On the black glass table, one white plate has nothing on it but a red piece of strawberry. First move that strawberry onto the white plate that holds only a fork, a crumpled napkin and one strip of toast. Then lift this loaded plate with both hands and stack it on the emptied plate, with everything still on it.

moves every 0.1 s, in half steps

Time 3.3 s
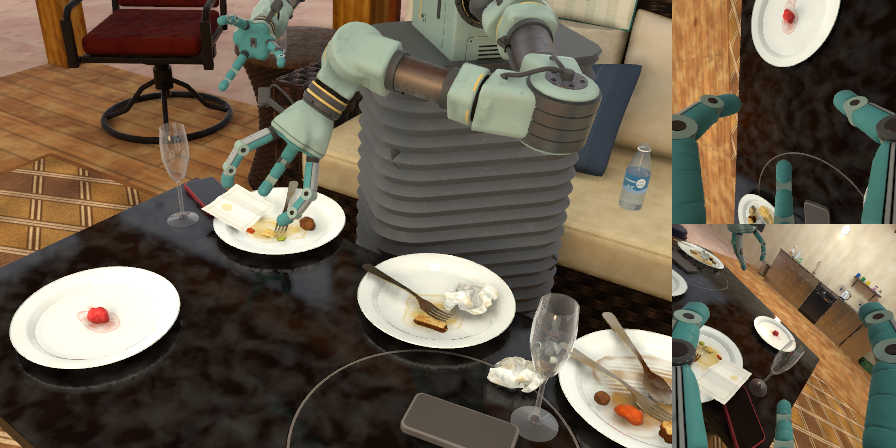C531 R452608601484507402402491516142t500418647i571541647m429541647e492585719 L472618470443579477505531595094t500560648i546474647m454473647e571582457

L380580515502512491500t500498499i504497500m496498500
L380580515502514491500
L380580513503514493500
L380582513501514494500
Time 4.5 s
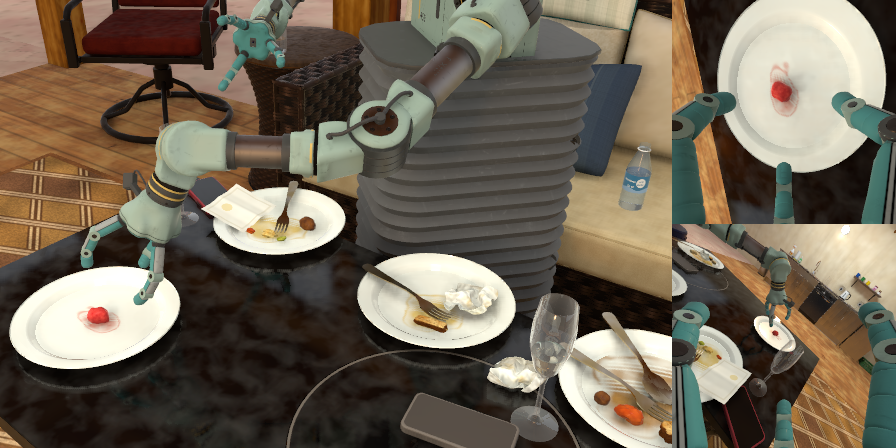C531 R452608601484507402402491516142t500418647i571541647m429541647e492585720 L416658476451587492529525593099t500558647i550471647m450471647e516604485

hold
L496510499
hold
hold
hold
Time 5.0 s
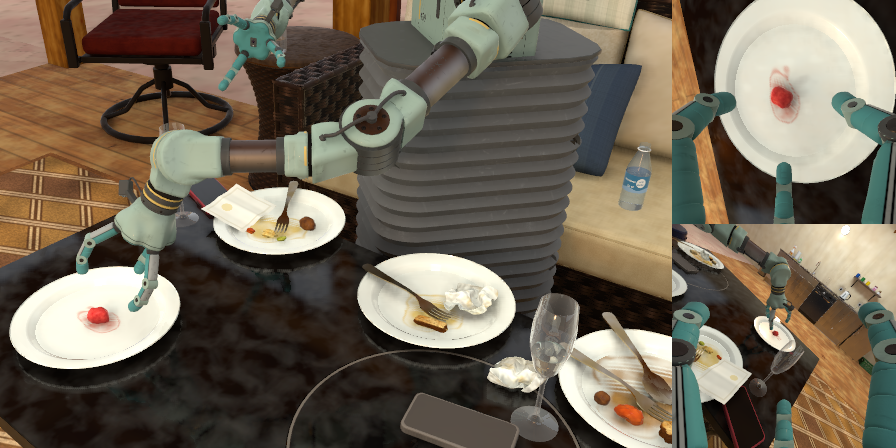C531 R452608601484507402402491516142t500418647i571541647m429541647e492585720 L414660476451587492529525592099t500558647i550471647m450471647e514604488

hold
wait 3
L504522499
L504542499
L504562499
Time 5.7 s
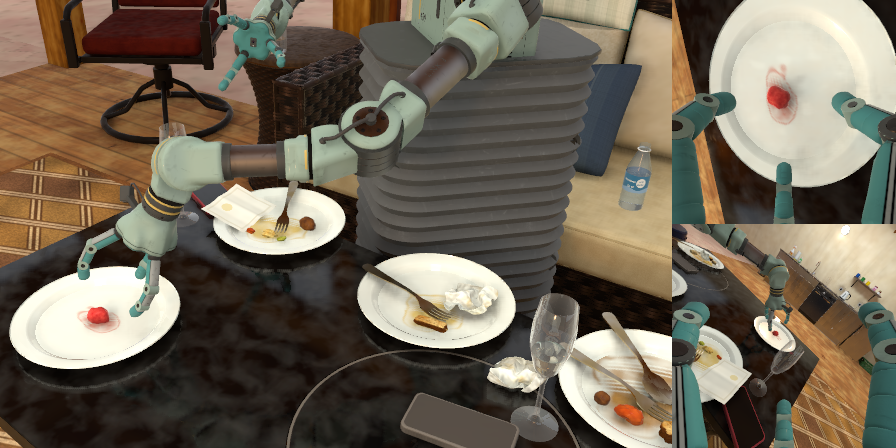C531 R452608601484507402402491516142t500418647i571541647m429541647e492585720 L414663475451587492529525592099t500558647i550471647m450471647e513605489

L506564501
L521552501
L540536503
L566520503500498498500
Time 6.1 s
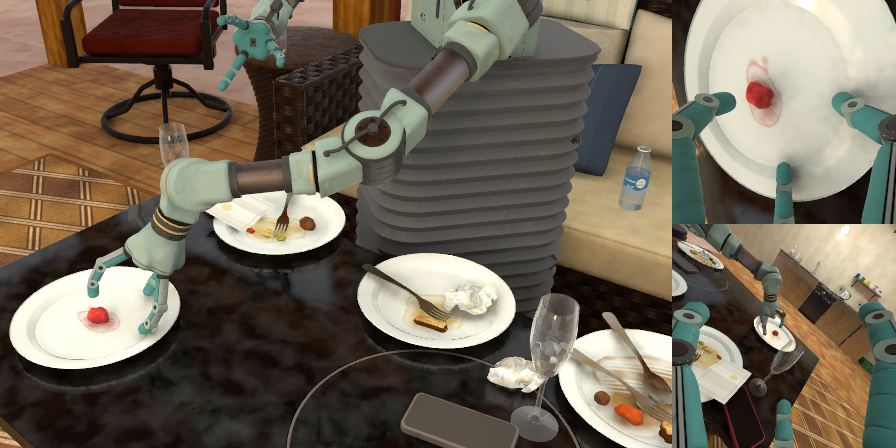C531 R452608601484507402402491516142t500418647i571541647m429541647e492585720 L418671476451587492529525592098t500558647i550471647m451471647e515610490

L585510505e582526447
L600506508
L607506509t500502500m496500499
L607506509502500498500
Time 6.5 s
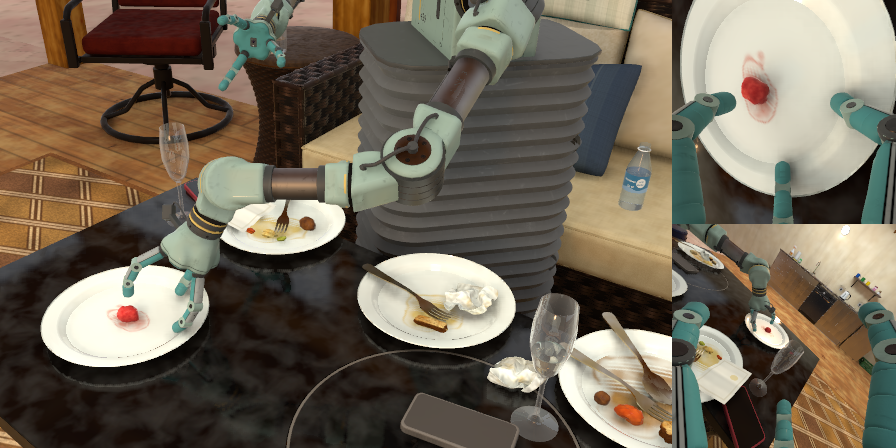C531 R452608601484507402402491516142t500418647i571541647m429541647e492585720 L432671477451587491528525593097t500556647i550471647m453471647e529613481

L607506509t500503500m495500499
L607506509501502496500m495500500
L607506509t500504500m494500500
L607506509m494500500
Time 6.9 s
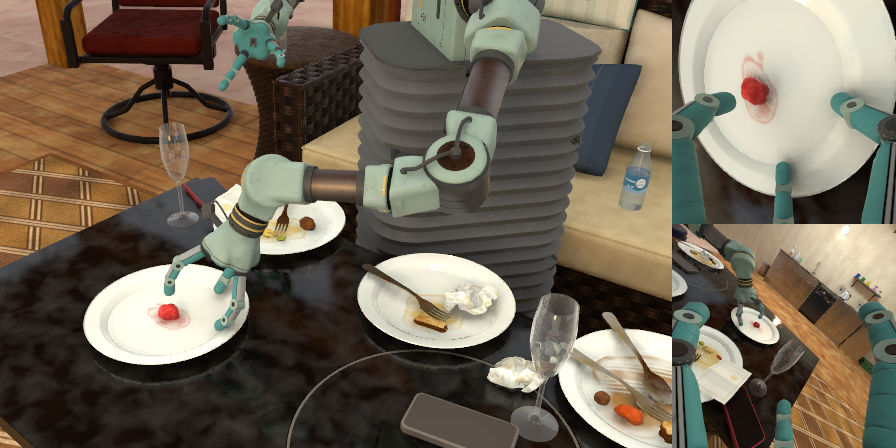C531 R452608601484507402402491516142t500418647i571541647m429541647e492585720 L448671478452587492529525592097t500557647i550471647m452472646e544612472

L607506509m493500500
L607506509502500498500t500504500m493499500
L607506509e582476471
L607508509501500496500t500504500
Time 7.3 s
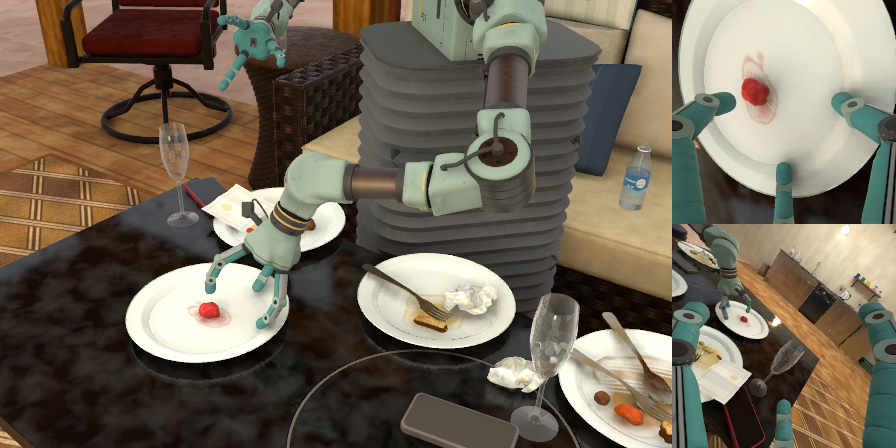C531 R452608601484507402402491516142t500418647i571541647m429541647e492585719 L463671479452588492529524592098t500557647i550471647m451472647e558608466

L604508507t500504500m493499500
L594508507
L577508505m493498499
L552508505
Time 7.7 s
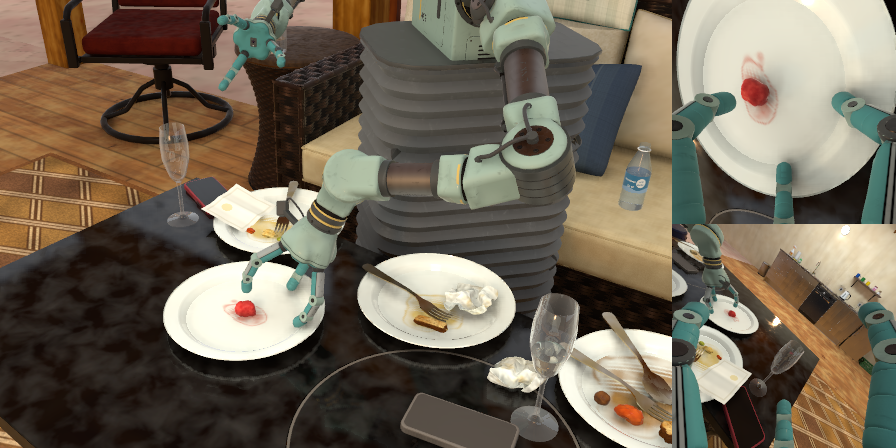C531 R452608601484507402402491516142t500418647i571541647m429541647e492585719 L478671480453588492530524592099t500558647i550471647m451471647e569603463

hold
Lt500504499m493499499
hold
hold
L494494499t500504500
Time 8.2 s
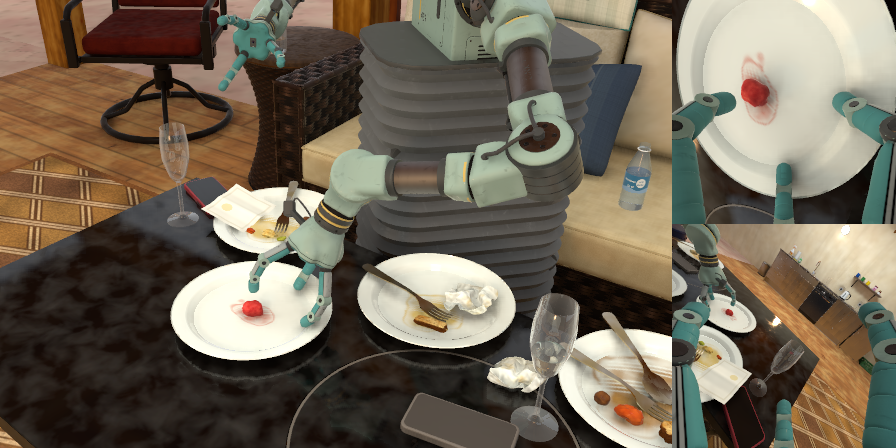C531 R452608601484507402402491516142t500418647i571541647m429541647e492585719 L480671480454588492530524592099t500558646i550471647m450471646e572601462

L485478497m492498500
L481450496502498498500
L483424498t500495500i497502499m503501500
L482416500501498494500t500485500i491506499m511504500
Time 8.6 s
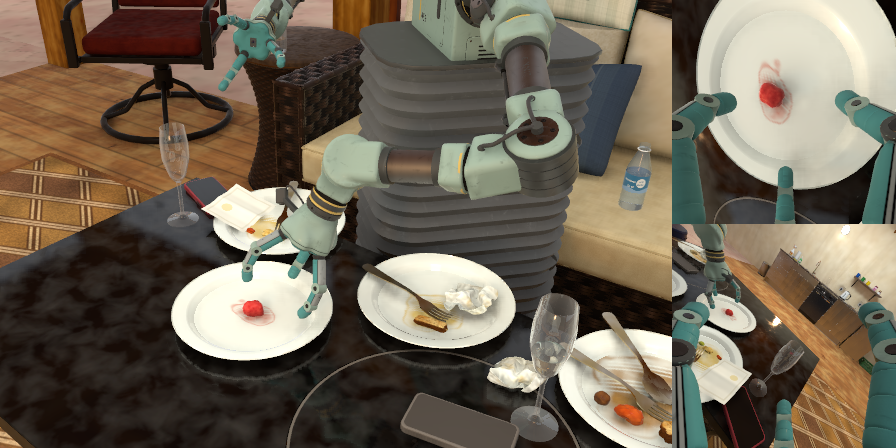C531 R452608600484507402402491516142t500418647i571541647m429541647e492585719 L478664480455589492529523593101t500559646i548472647m446470646e570599461

L476426501501496487500i490506500m512505500
L467458499503496477500i489506500m512505500
L461490499505496468500i490506500m511506500
L460516497507498466500t500498500i490506500m511506500
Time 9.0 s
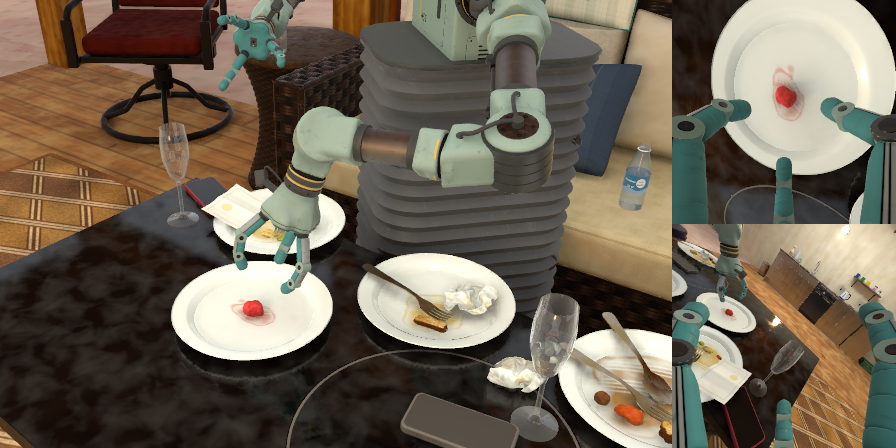C531 R452608601483507402402491516142t500418647i571541647m429541647e492585719 L473657479467594493530518594073t500547646i536479646m460477646e561598462

L467526497507500470500t500491500i490506500m510506500
L479520499505500478500t500488500i496502500m510506500
Lt500488500i496503500m509505500
L498504502t500495500m504502500
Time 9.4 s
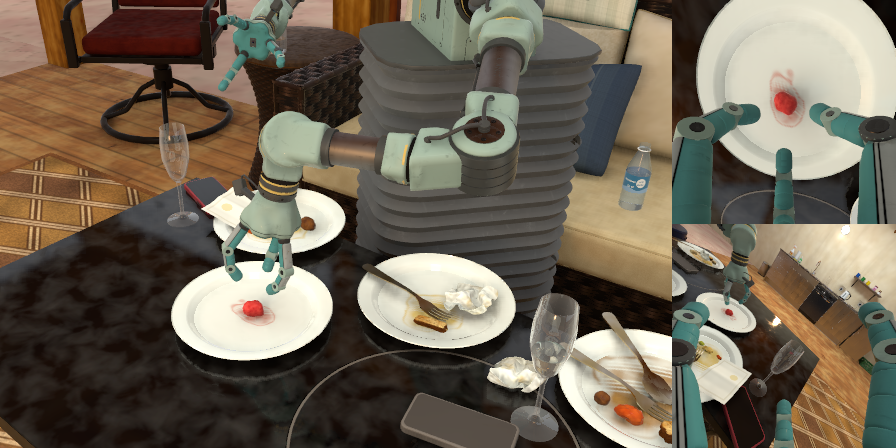C531 R452608601484507402402491516142t500418647i571541647m429541647e492585719 L469660479478597496532511594051t500534646i529483646m471483646e551600465

Lt500495500m503502500
Lt500494499i492504498m507504498
Lt500498500i499500500m501501500
Lt500494499i492504498m507504498
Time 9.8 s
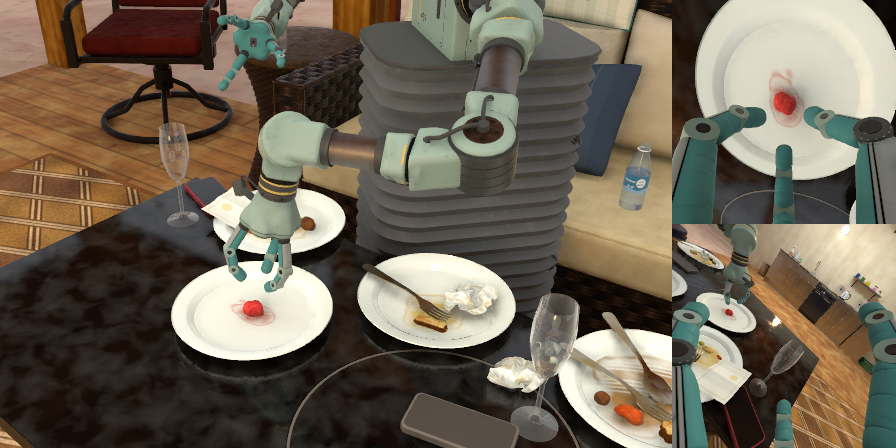C531 R452608601484507402402491516142t500418647i571541647m429541647e492585720 L469660479478598496532511594041t500530646i524486646m475486646e551600465

Lt500501501i503498501m498499501
hold
L500502502
hold
hold
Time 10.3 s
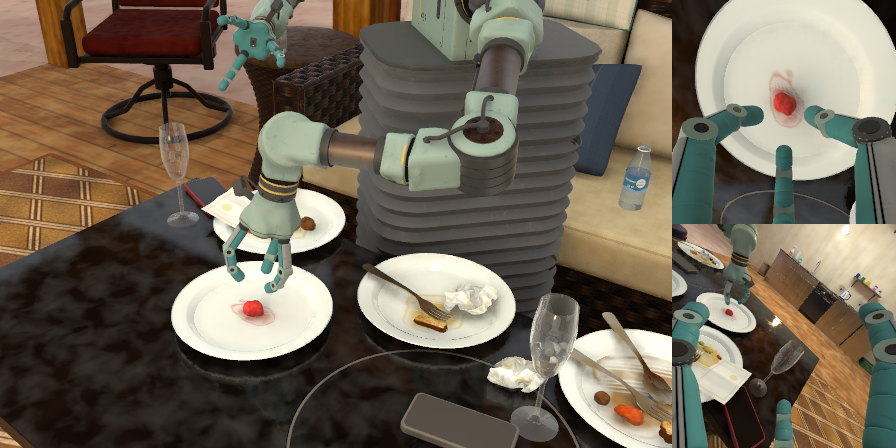C531 R452608601484507402402491516142t500418647i571541647m429541647e492585720 L469660479478597496532511594045t500530647i527485646m474485646e550600465

L496518499501500494500
L489536498501500487500
L483556498504500481500
L479564497503500479500
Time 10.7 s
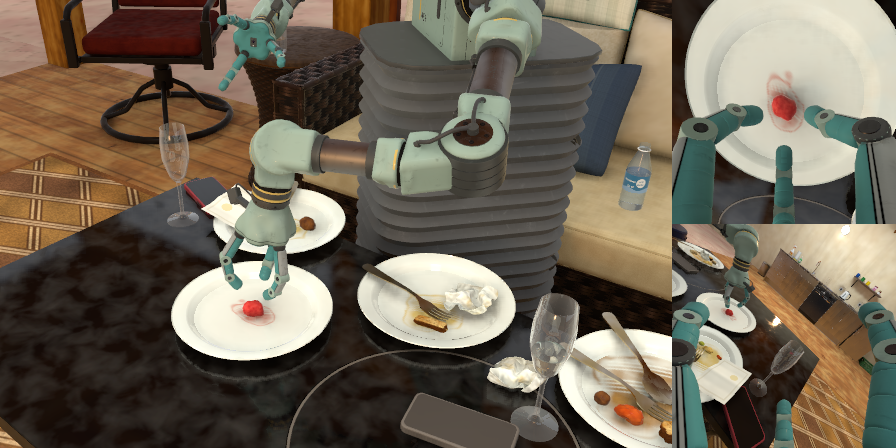C531 R452608601484507402402491516142t500418647i571541647m429541647e492585719 L468665479483599497532509594045t500531647i527484647m474485646e546602467

L483560498502500483500
L489550498502500489500
L496538499
L500532500
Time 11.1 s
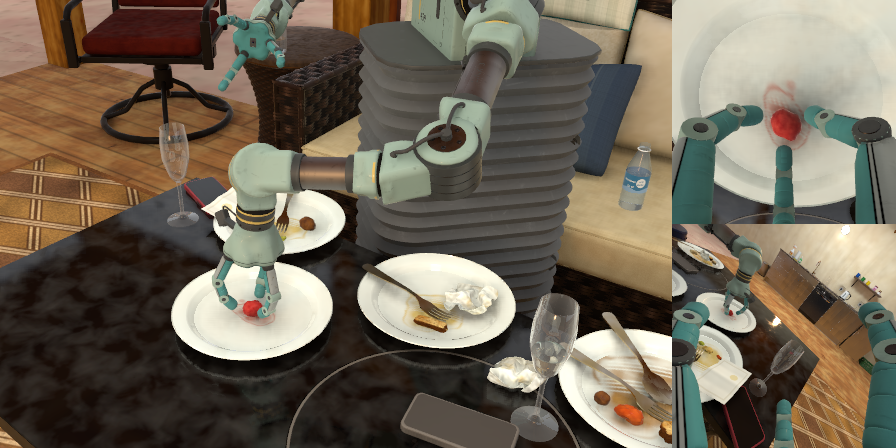C531 R452608601484507402402491516142t500418647i571541647m429541647e492585719 L465673479491600498533504594045t500531647i527484647m474485646e540606471

L500522500
hold
Lt500501500
Lm499499500
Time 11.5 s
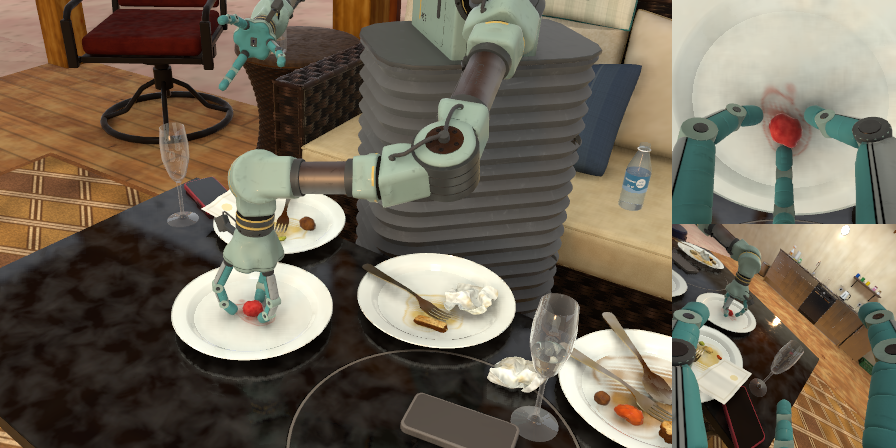C531 R452608601484507402402491516142t500418647i571541647m429541647e492585719 L465675479492600499533504594045t500531647i527484647m474485646e540607471

hold
hold
Lt500496500i496503500m503501501
hold
Lt500495500
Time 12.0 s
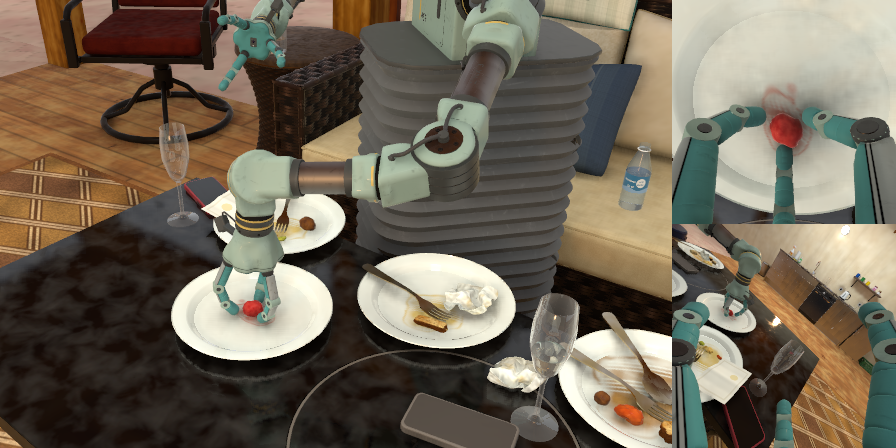C531 R452608601484507402402491516142t500418647i571541647m429541647e492585719 L465675478492600498533504594039t500528646i524487647m475486646e539606471

Lt500496500i496502500m504502500
Lt500496500i496502500m504502500
Lt500496500i496502500m504502500
Lt500496500i496502500m504502500
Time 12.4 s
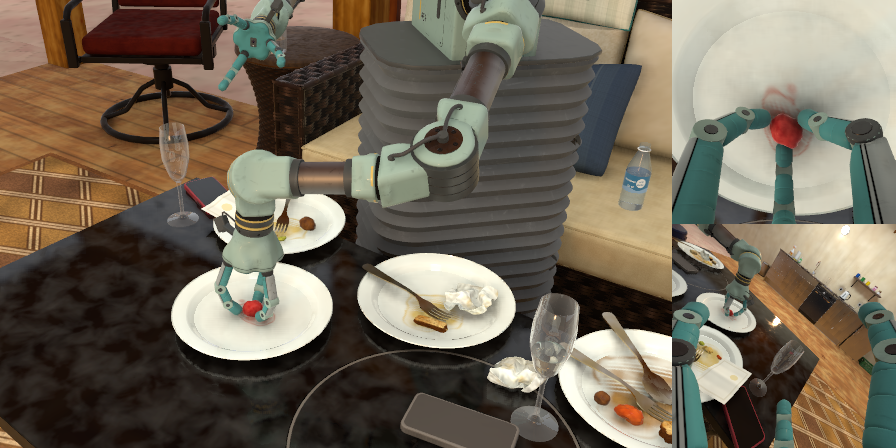C531 R452608601484507402402491516142t500418647i571541647m429541647e492585719 L465675479492600498533504594030t500523646i520489647m479488646e539607472

Lt500496500i496502500
Lt500496500i496502500m503502500
Lt500499500i498501499m501501500
Lt500497499i494503497m505503498
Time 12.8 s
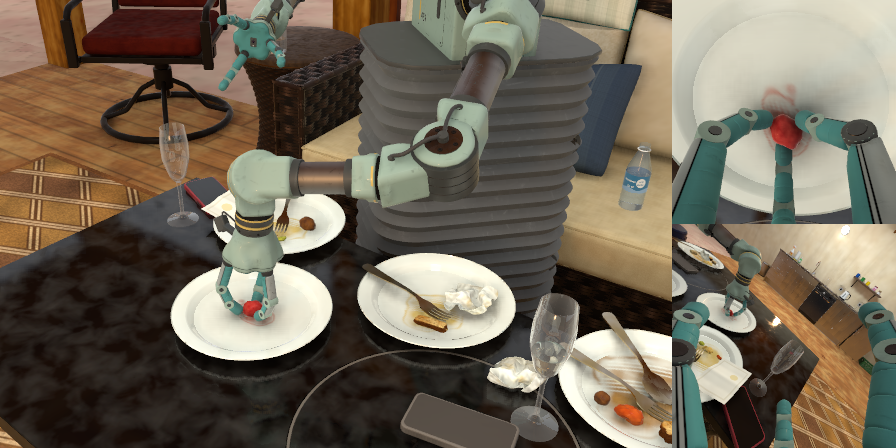C531 R452608601484507402402491516142t500418647i571541647m429541647e492585719 L465675479492600498533504594027t500521646i518490647m480488646e539607472

hold
Lt500496499i494503498m506504498
hold
hold
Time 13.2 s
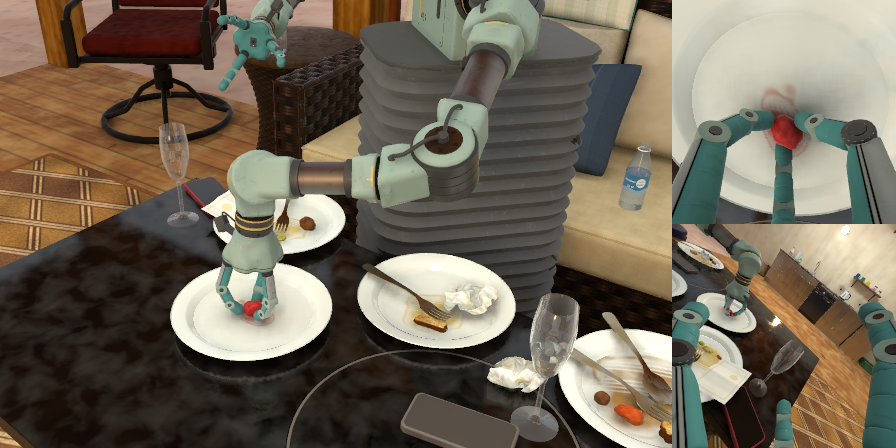C531 R452608601484507402402491516142t500418647i571541647m429541647e492585719 L465675479492600499533504594025t500520646i517490646m481489646e539607472

hold
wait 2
L502492502
L502474502
L504448501e502478489
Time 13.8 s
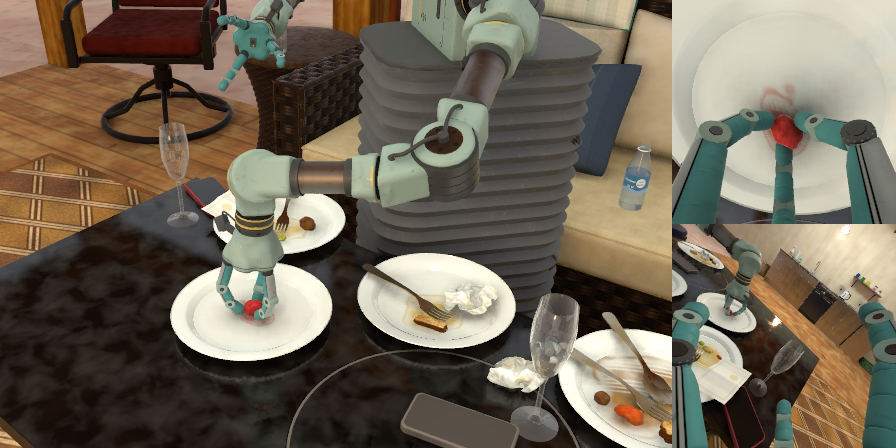C531 R452608601484507402402491516142t500418647i571541647m429541647e492585719 L465675479492600498533504594025t500520646i517490647m481489646e540606471

L511426502500502502500e508468482
L533414509499508506500
L559414517500516508500
L592436524501524512500
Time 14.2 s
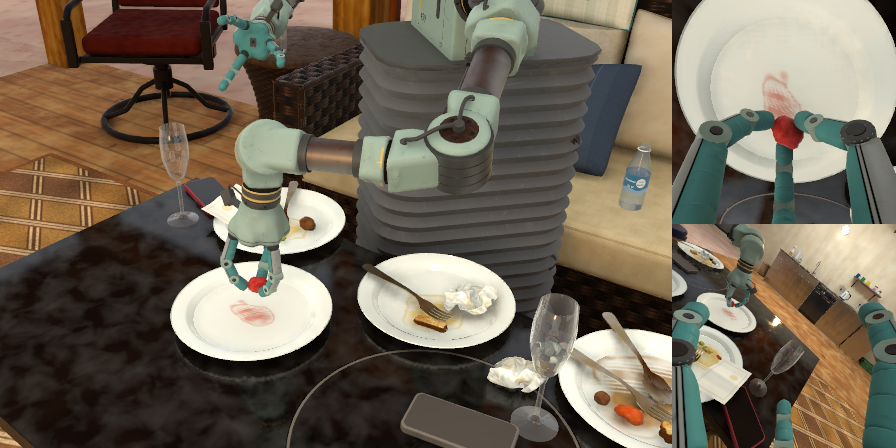C531 R452608601484507402402491516142t500418647i571541647m429541647e492585720 L469662480489599498536505593025t500520646i517491647m481489646e545600467

L616464531504530516500
L631486536504534518500
L636494539504534518500
L636496539504536518500
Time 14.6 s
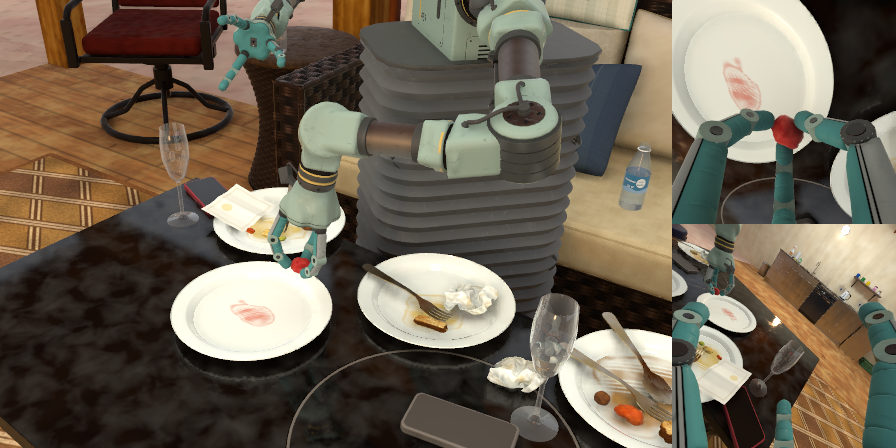C531 R452608601484507402402491516142t500418647i571541647m429541647e492585720 L488657485480598502551509586025t500520646i517491646m481489646e565592459

L636498539504536518500
L636498539504536518500
L634498541504536518500
L634496541504536520500
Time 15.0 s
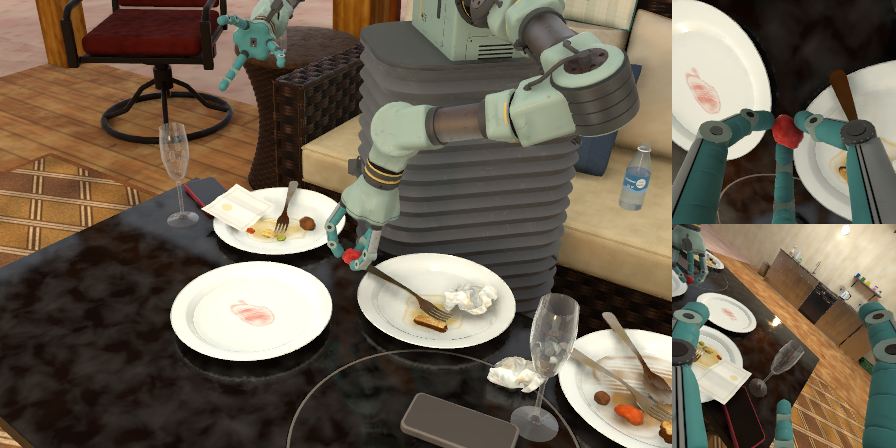C531 R452608601484507402402491516142t500418647i571541647m429541647e492585719 L509657491471595508566514574025t500520646i517491646m481489646e583572457

L633498542504536518500
L628506541503534514500
L616516539502530508500
L585528530500524500500
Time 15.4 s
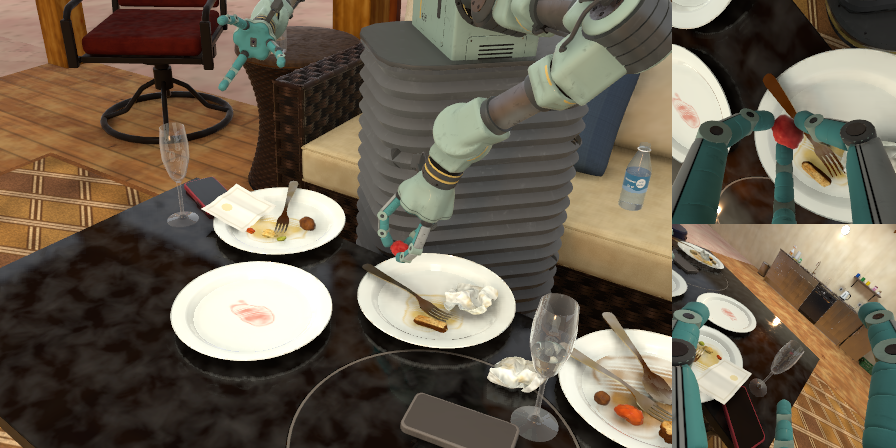C531 R452608601484507402402491516142t500418647i571541647m429541647e492585719 L530657497466593515577519561024t500520646i517491646m481489646e590554459

L552536521497514495500
L525532511496508493500
hold
hold
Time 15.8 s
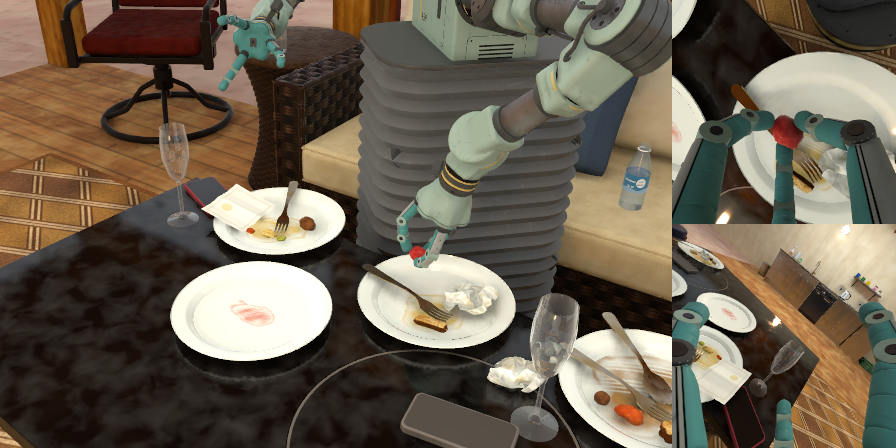C531 R452608601484507402402491516142t500418647i571541647m429541647e492585719 L536662499469594516581518555024t500520646i517491646m481489646e590556459

Lt500497498i495501498m506503497
hold
hold
L502520500499500496500
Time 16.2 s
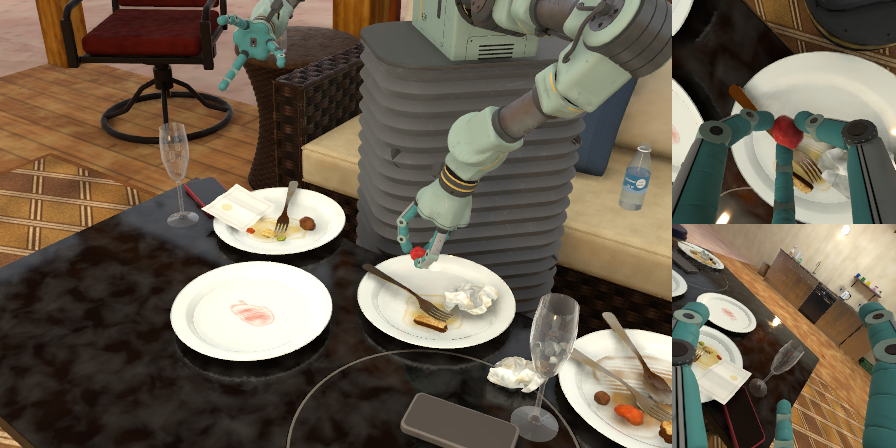C531 R452608601484507402402491516142t500418647i571541647m429541647e492585719 L536662499469594516582517555024t500520646i517490646m481489646e590556458

L502538500496500493500
L500556500496500491500
L500562502494500491500
L500556502496498493500
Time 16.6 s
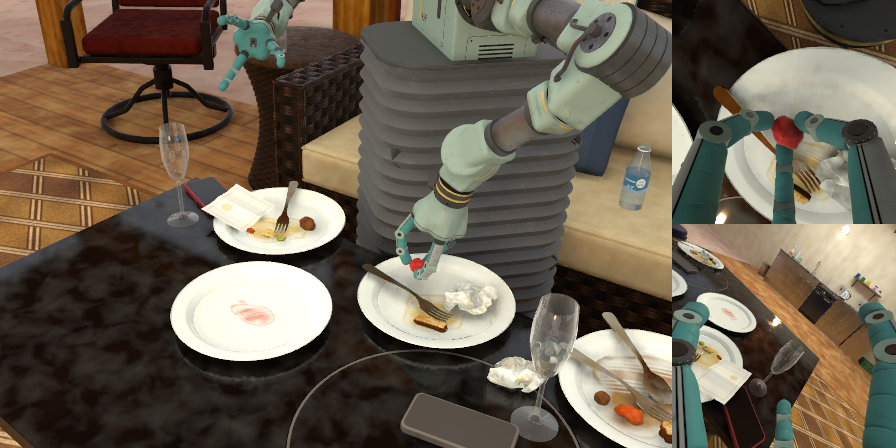C531 R452608601484507402402491516142t500418647i571541647m429541647e492585719 L536669499474595514582515555024t500520646i517490646m481489646e588564457

L502544502i497501499m505502499
Lt500499500i499500500m502501500
L502512502t500501500i501500500m499500500
Lt500503500i502499500m498499499
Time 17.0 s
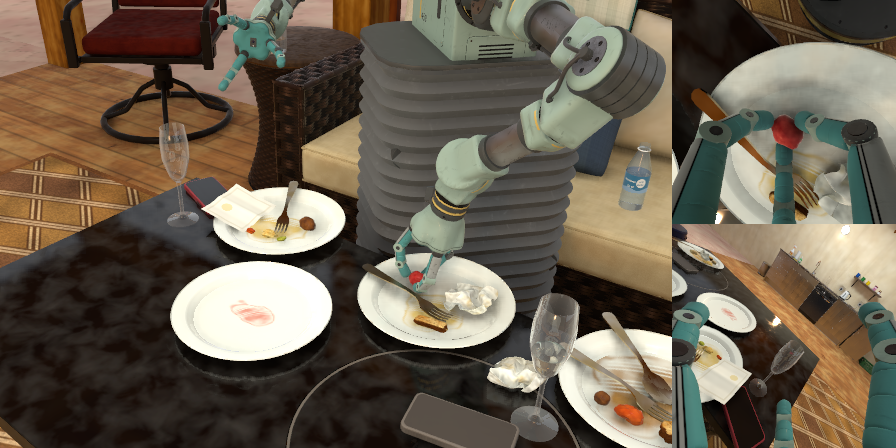C531 R452608601484507402402491516142t500418647i571541647m429541647e492585719 L536675499475596513582514555026t500521646i517490647m480489647e587569457

Lt500504500i503498500m497499500
L500502502t500504500i504497500m496498500
Lt500504500i505497500
Lt500503500
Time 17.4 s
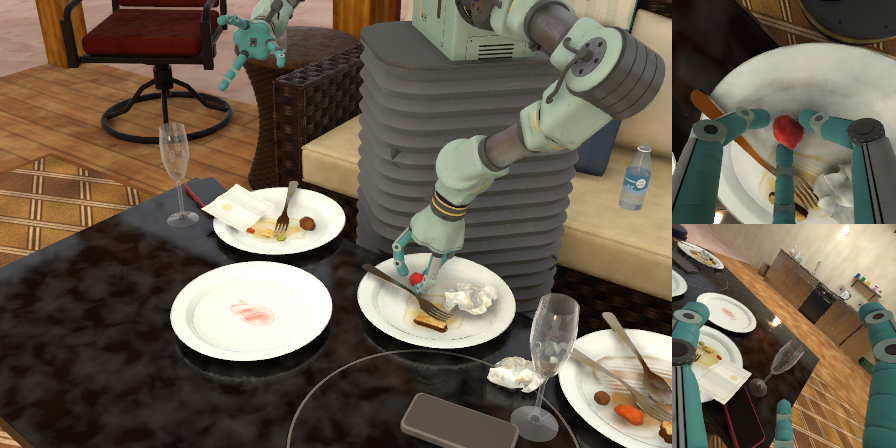C531 R452608601484507402402491516142t500418647i571541647m429541647e492585719 L536675499475596513582514555034t500525646i521488647m477487646e587569457

Li503498500
Lt500501501m499498501
Lm499498501
Lm498498501
Lt500501500
hold
Lt500502500
Lt500501500
hold
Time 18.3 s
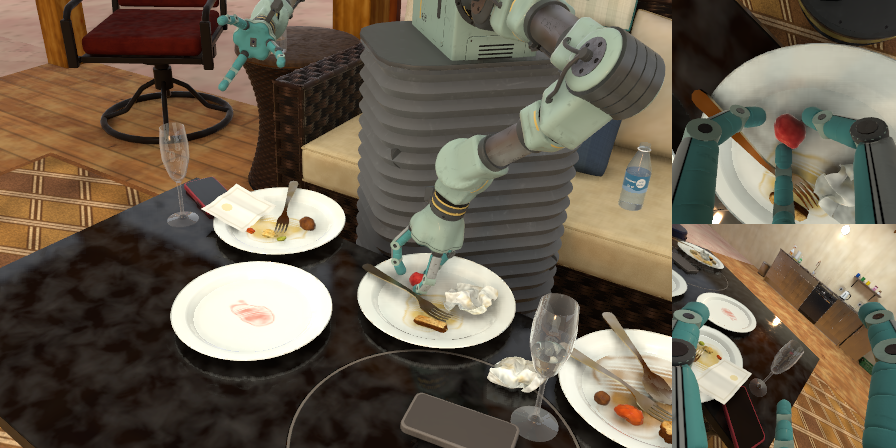C531 R452608601484507402402491516142t500418647i571541647m429541647e492585719 L536675499475596513582514555040t500528646i524486647m476486647e587569457

R509508496502500498500t500505500i496498500m504498500 L504490499498502500500t500501500i501500500m497499500
R526520486503498493500 L506470499
R547538471507498484500i496498500m504498500 L507440496
R568556458509496477500t500501501i497498501m503498501 L507414494500498500500m501500500
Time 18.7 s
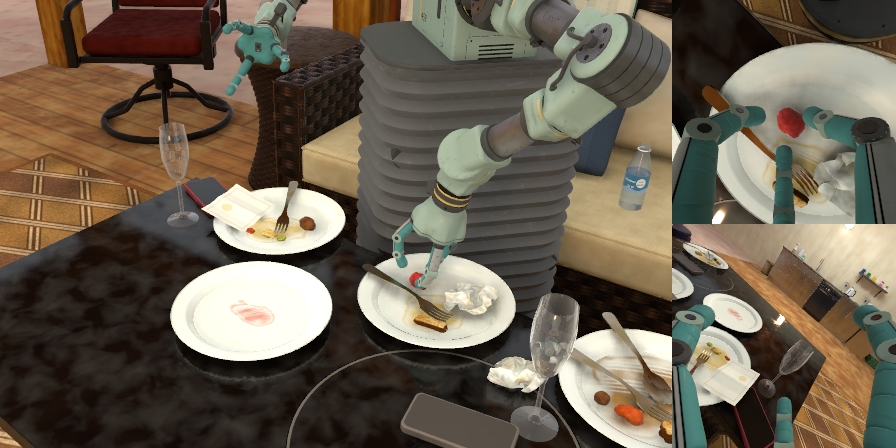C531 R456611598485510402401496515137t500423647i566538647m434538647e492586719 L537669499475596512583514555043t500529647i525486647m474485647e587565457

R582570447514496472500t500512503i484491504m516491504 L499410488506490499500t500508500i507495500m494496500
R593580440515496468500t500502501i497498501m503498501 L485424481512478497500t500517500i515491500m487492500
R596582435517494465500t500511502i485491503m515491503 L476450475518466496500t500523500i521488500m480489500
R599582430516494463500t500495498i507504497m493504497 L467472471521460495500t500526500i523487500m477487500
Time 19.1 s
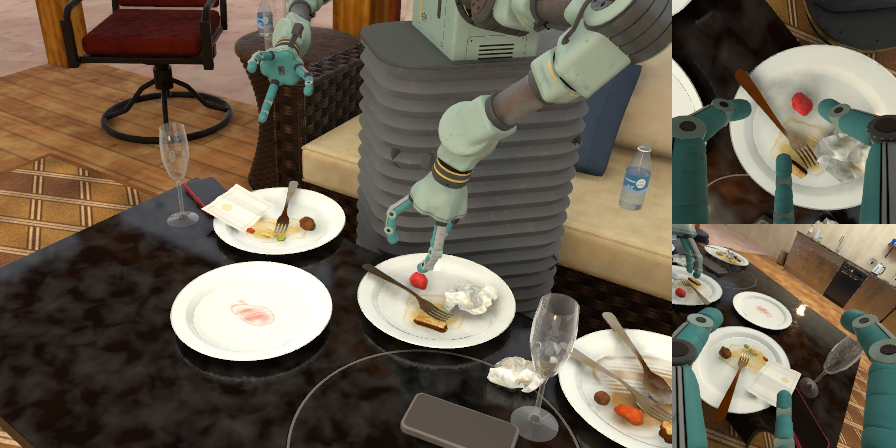C531 R471624588490520403402512513115t500431649i555532650m445532650e490596714 L534657495475596515575509565079t500548647i541476647m459476647e590552459

R598578426516494463500t500504500i495497500m505497500 L466488467524456497500t500521500i520489500m480489500
R597578423518494461500t500493498i510506497m490506497 L468494466524456497500
R595574421520494461500t500496498 L474498467524454497500i506496499
R594572417519494459500e477566407 L481498469523454495500e506498501
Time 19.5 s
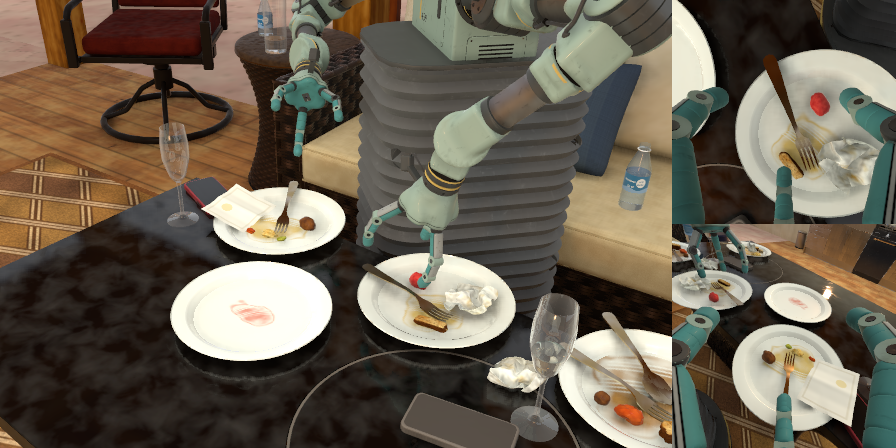C531 R486637575499531405406532512130t500426647i563537648m437536648e488609703 L529656490473594522557497582114t500565647i556467647m444468647e589550459

R591568414521494458500e475560397 L485498471523454495500
R588564408521494456500e472552387 L491498471523454495500
R583558405521492456500e473544381 L496498474523456495500
R579552404520492454500e474534375 L502498475523456495500
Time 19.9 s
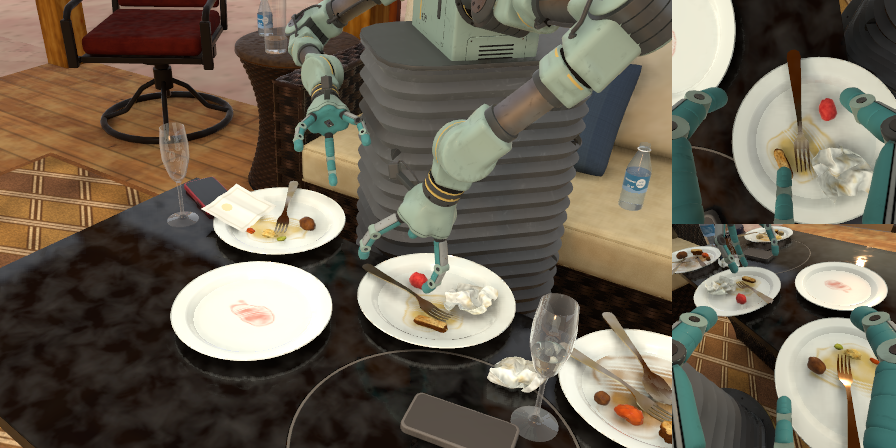C531 R501647560511541409416553513133t500425646i565538647m435537647e484619686 L528655485470592527534484593115t500565647i557467647m443467647e591550460

R572544404522492454500 L509498475524456497500
R566538403523494456500e483522373 L513500477524454497500
R559530400523494456500e485512370 L519498477524454497500
R555526399521494456500e485498370 L524498478523454495500
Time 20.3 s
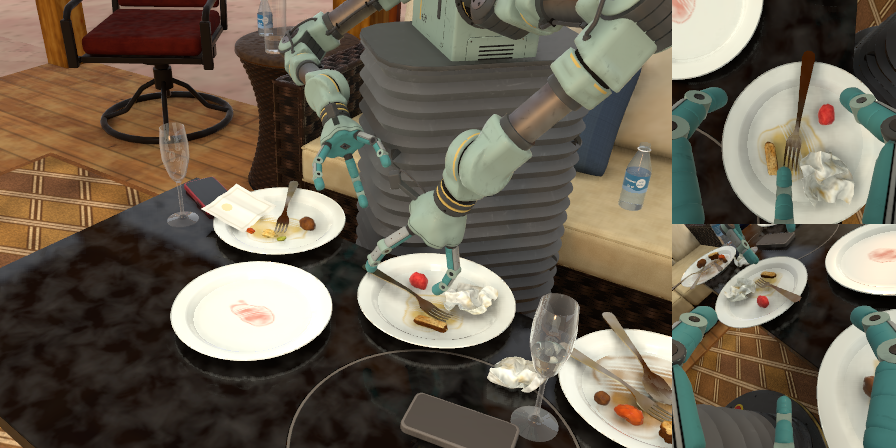C531 R512653544526547416431570518133t500425646i565538647m435538647e481623665 L530655481465588531510471595115t500565647i557467647m443467647e594549461

R549518399520492454500e478474366 L530498479523454495500
R544512398520492454500e475456362 L534498480523456495500
R536504396520494454500e481448361 L541500482523456495500
R529498395521494456500e496456366 L545500484523456495500
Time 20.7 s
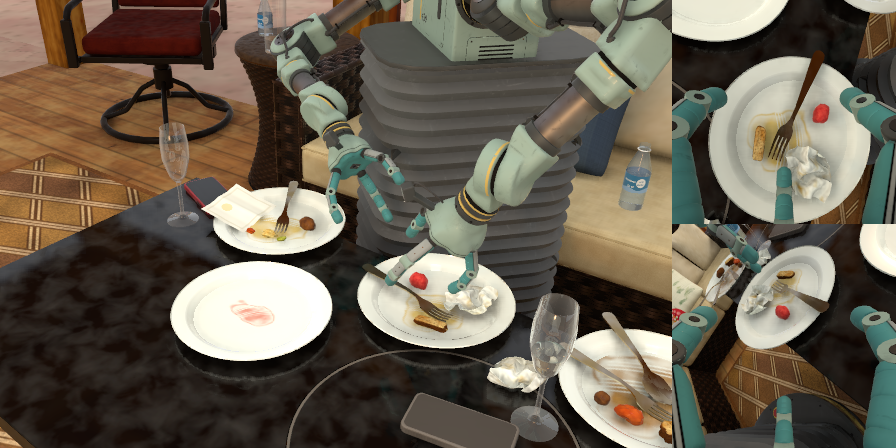C531 R519655527542548423450583524133t500425646i565538647m435538647e478618644 L535654478460585533485459590115t500565647i557467647m443467647e601549462

R523496394521494456500e520480372 L552498484523456495500
R521502395521494458500e544508379 L556498485523456495500
R521514411516496463500e557526397 L562498486523456495500
R518530436510498473500e555532426 L567498487524456497500
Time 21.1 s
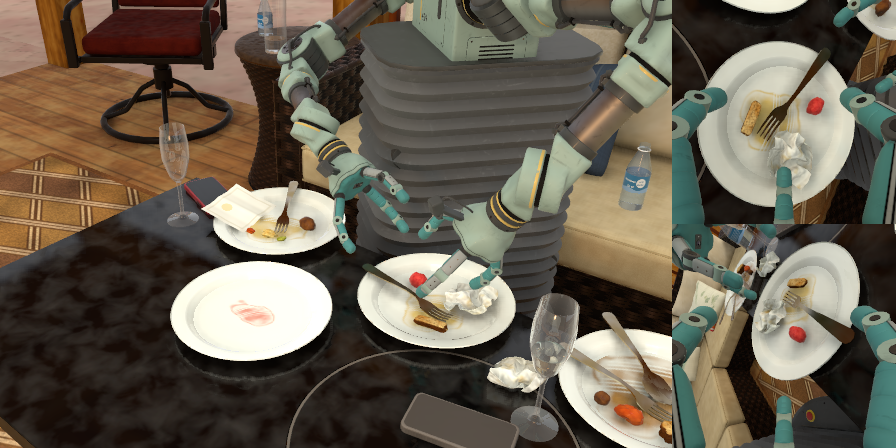C531 R523656511554545429468589533133t500425646i565538647m435538647e483618624 L544654475454582533463448577115t500565647i557467647m443467647e609549466

R513534466e541528456 L573498488524454497500
R507526486 L577498489523456495500
L582498492523456495500
R500506500500500500500 L588500492523456495500
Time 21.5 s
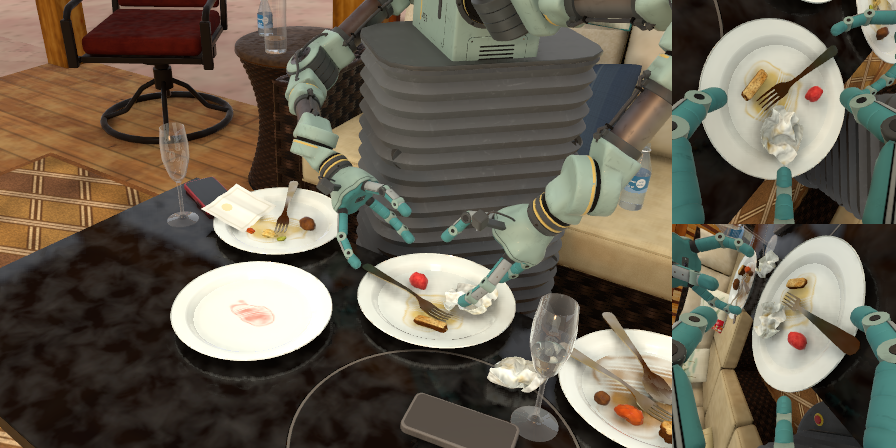C531 R524660508557544430472590534133t500425646i565538647m435538647e489622619 L556653473448579532445440558115t500565647i557467647m443467647e620549471

L588510492523456495500
R500502502 L585528495521458495500
L567546497518466496500
L541558501512478497500
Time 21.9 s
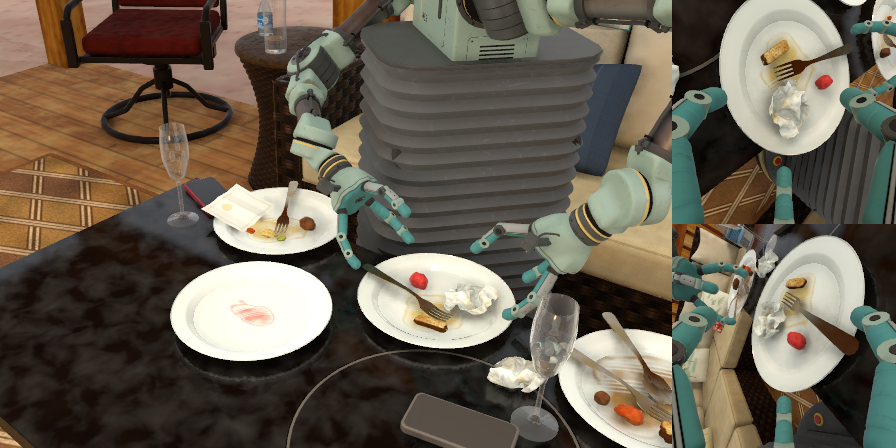C531 R524660508557544430472590534133t500425646i565538647m435538647e489622619 L568658472443577528432436537115t500565647i557467647m443467647e629551477

L517550502
L505534503
hold
hold
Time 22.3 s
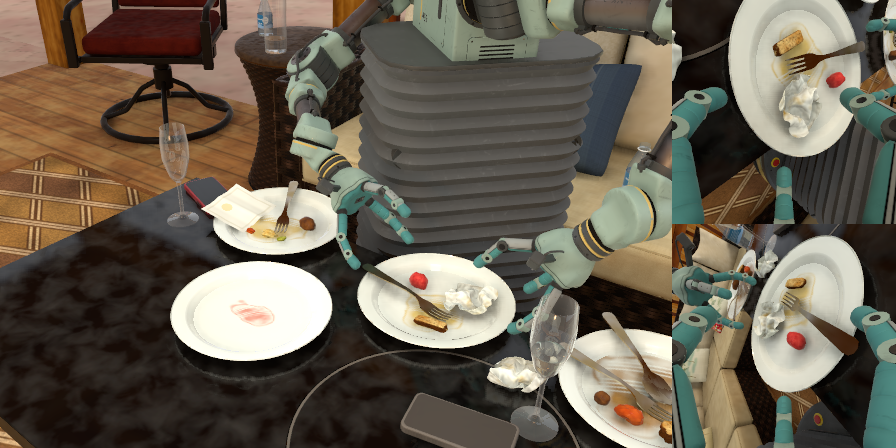C531 R524660508557544430472590534133t500425646i565538647m435538647e489622619 L569663472442577528431436534115t500565647i557467647m443467647e630557477

hold
hold
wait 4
R502518500 L497516503
R505534497 L495532505
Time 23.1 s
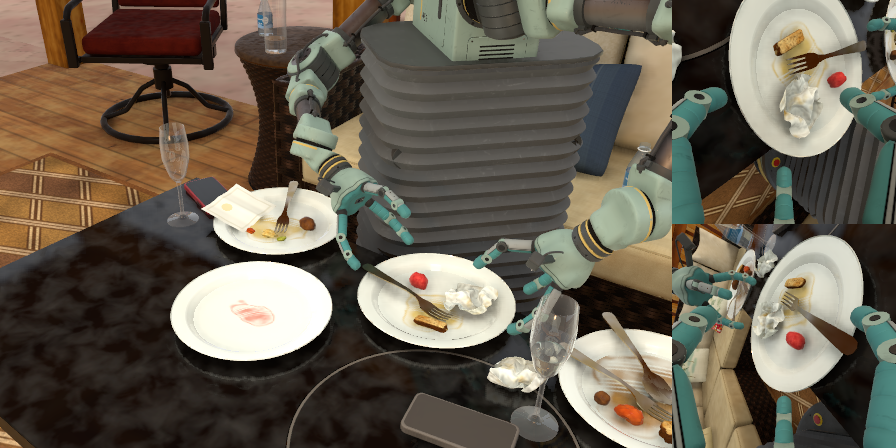C531 R524661508556544430472590534133t500425646i565538647m435538647e489622619 L569664472442577528431436534115t500565647i557467647m443467647e630557477

R508548492 L489546507
R512550489 L486548509
R515540484 L480538511
R516526482 L476524514500498500500
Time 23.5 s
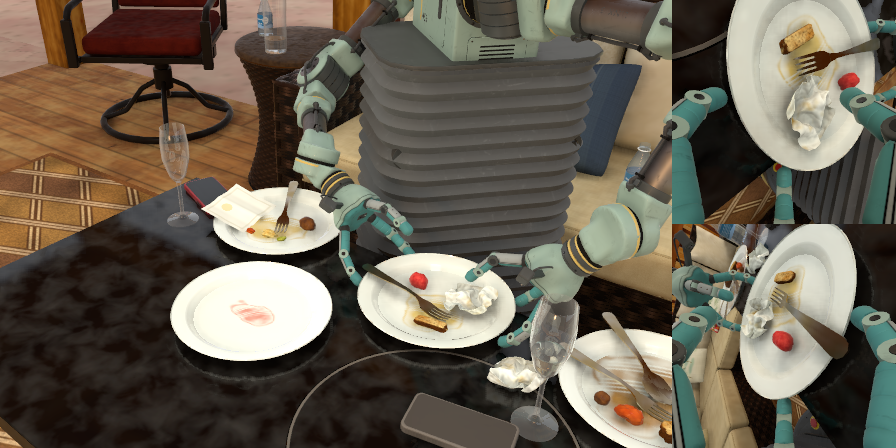C531 R525668506557544430472590534134t500425646i565538647m435538647e494626616 L567671473442577528431436534115t500565647i557467647m443467647e628563475

R520514479 L476512514
R518506480 L476506514
R511504487
L492502508
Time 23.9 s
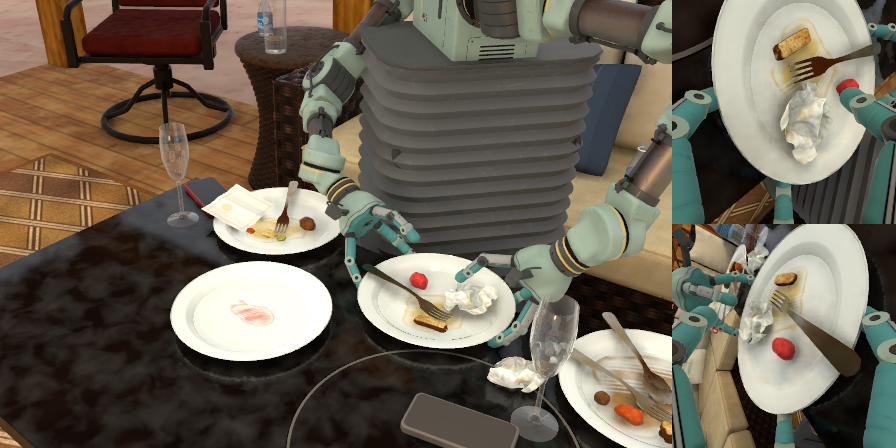C531 R528669503557544430472590534134t500425646i565538647m435539647e497627613 L563672475442577528431436533116t500565647i557467646m443466647e627565473

Rm501498500 Lm500501500
hold
Ri500500499 Lm501502500
Li499501501
R502494500m500497500 L498494502m501503500
R502480502 L498482502i499502501
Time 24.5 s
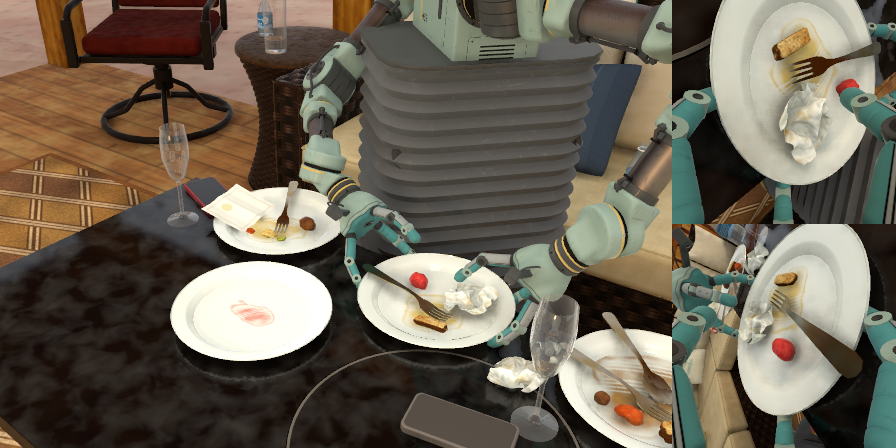C531 R528669503557544430472590534134t500425646i565538646m435539646e497627612 L563672475442577527431436533116t500565647i558466647m443466647e627565473

R500462500 L497464503
R498446500 L494446501m500503500
R486432501500502500500i500497501m500497501 L481434498500504500500m500503500
R468428503500508500500 L457428491500510500500i498503500m500503500
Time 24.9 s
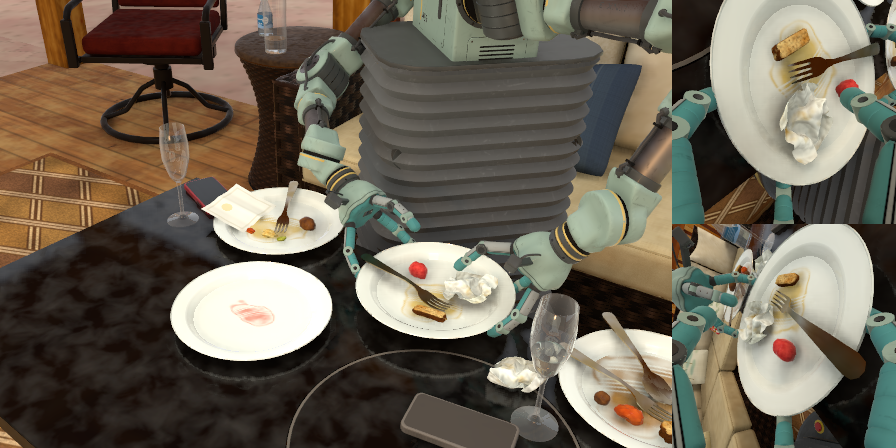C531 R527662503556544430472590534135t500425646i565540646m435538646e493623613 L562665475443577528431436533116t500565647i558466647m443467646e627559474

R444438505500516500500i500496501 L425438484500516502500i498504500
R423460505500522500500 L395460479500522502500
R411480506500528500500i499496501 L375480475500526502500
R407492505498530500500i499496501 L367494473498530500500
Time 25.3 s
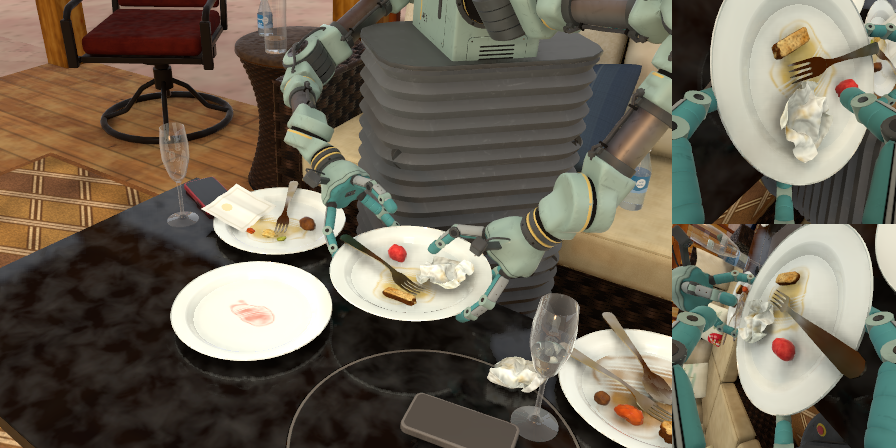C531 R516655503549544425476590537135t500425646i566539646m435537647e486617617 L548657471446577535435436540115t500565647i557466647m443467646e616554468

R406496503498532500500i499495501 L362498472498530500500i499504500
R406498503498532500500 L362500472498530500500m501502500
R406498501498532500500i498495501 L360500472500530502500
R406500501500532500500i498495502e481478508 L360500472500530502500
